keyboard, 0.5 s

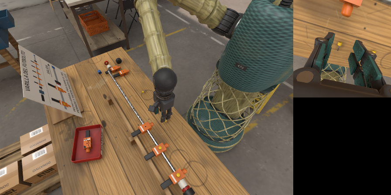R 47 634 385, 0 100 0, -51 0 86, 42. Base. Camera 734, -4 79 61, 100 4 0

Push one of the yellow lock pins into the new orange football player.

> d1 f27
